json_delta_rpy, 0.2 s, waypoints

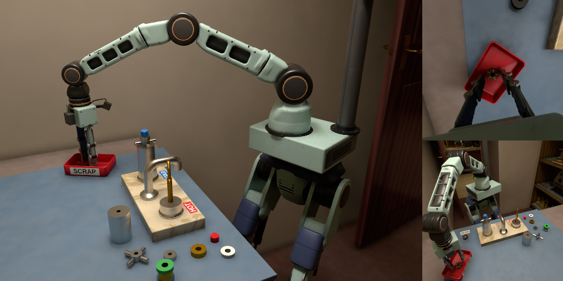R 485 -464 59, -1 1 -100, 6 100 1, 46. Base. Camera 992 601 581, -66 -65 -39, -70 71 0

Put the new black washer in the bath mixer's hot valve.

{"arm": {"position": {"x": -16.0, "y": 13.2, "z": 23.2}, "rotation": {"roll": 0.0, "pitch": 0.1, "yaw": -5.4}, "grip": 0.37}}
